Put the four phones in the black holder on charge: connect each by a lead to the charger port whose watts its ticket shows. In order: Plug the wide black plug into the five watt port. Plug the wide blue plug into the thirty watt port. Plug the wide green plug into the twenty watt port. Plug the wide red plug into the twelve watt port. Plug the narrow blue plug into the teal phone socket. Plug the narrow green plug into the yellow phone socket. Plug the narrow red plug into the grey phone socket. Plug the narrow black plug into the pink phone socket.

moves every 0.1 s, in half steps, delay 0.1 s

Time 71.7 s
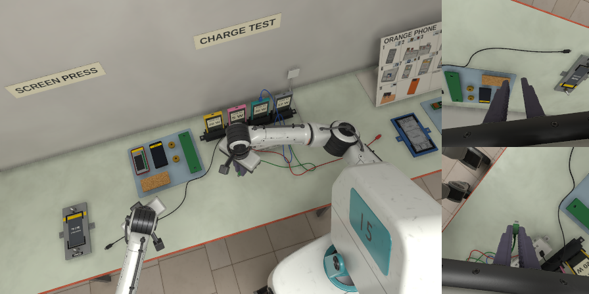C564 R497761355505600505421501561012e568708355 L416761319472590533424500435025e425713223

R475472575541460480500e457462460
R475474575541460483500e470474469
R473476574544460486500e484480481
R471478573544460489500
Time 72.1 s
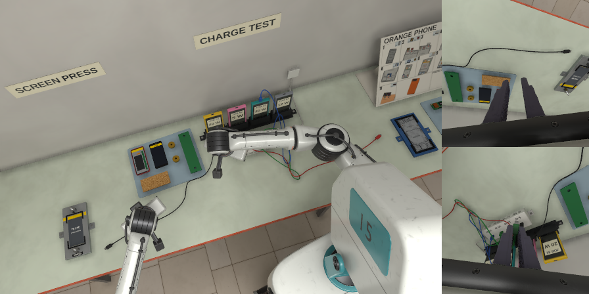C564 R492755371514592537406501535012e558698346 L416761319472590533424500435025e425714223

R468480570545460492500
R466482569544458496500
R466484569544458499500
R464486570545460502500
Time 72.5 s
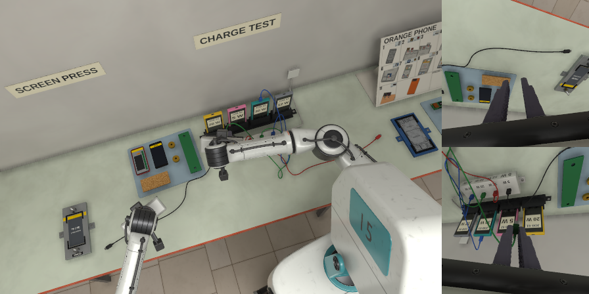C564 R485750387503573568400500505012e558696346 L416761319472590533424500435025e425713223

R462492571541464504500
R461498573534468507500
R465510571523476506500
R471524565
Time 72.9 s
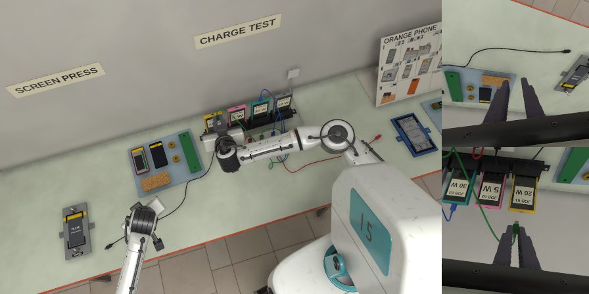C564 R477748402481549585403500477012e563698351 L416761319472590533424500435025e425713223

R479532554
R487532532502500501500
R496526517
hold
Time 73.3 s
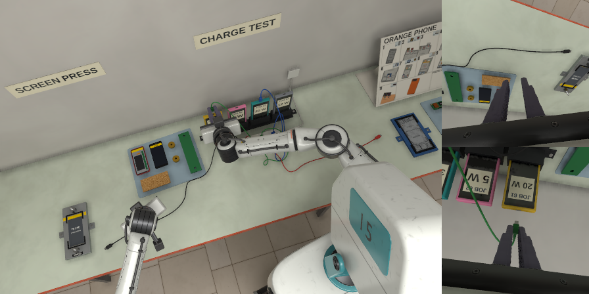C564 R472754414476545586404501473012e561705350 L416761319472590533424500435025e425713223

R499502502
hold
hold
hold
